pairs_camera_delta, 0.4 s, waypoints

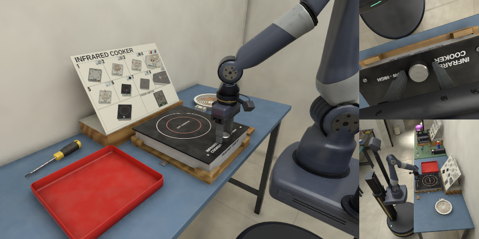R 149 54 751, 1 90 45, -63 35 -70, 52. Base. Camera 466, 0 -89 -45

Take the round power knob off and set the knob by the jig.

position x=+1 y=+1 z=+1 grip=-40 | base forward=+0 left=+0 turn_left=+0.0
